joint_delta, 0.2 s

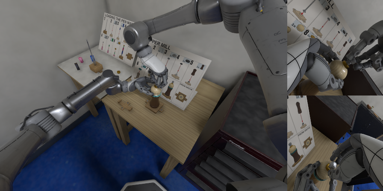R joints 104 34 -112 75 -59 99 3, 568 -118 196, 0 1 -100, -69 -72 -1, 22, tips 15 32 134, 26 70 135, 7 70 135, -11 43 71. L joints 47 25 -48 80 135 -46 6, 573 -114 144, -66 -75 -2, -75 66 0, 47, tips 13 -19 134, 26 -82 136, 7 -82 135, -11 -47 60. Torso joints 729. Base. Camera 135 -8 624, 64 -7 -76, -11 -99 0

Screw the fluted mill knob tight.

R533496503580372474337499t500500500i500501500m500500500r500500500 L500500500500500501500485t503478496i499510498m499513496r500500500 B500500500
